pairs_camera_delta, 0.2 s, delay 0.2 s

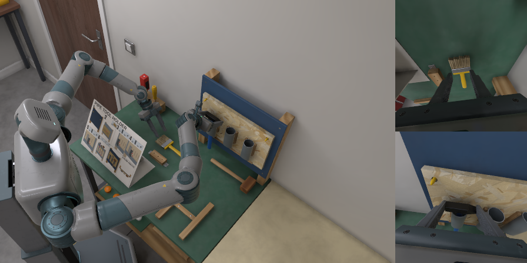R 78 -66 1680, 50 -11 86, 76 53 -37, 86. L -213 4 1948, 37 82 44, 65 -57 50, 50. Base. Camera 2423, 6 -63 -78

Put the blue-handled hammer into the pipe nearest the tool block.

R: position x=+1 y=-3 z=+0 rotation rx=-0.1 ry=+0.1 rz=-0.1 grip=-10 | L: position x=+0 y=+0 z=+0 | base forward=+0 left=+0 turn_left=+0.0
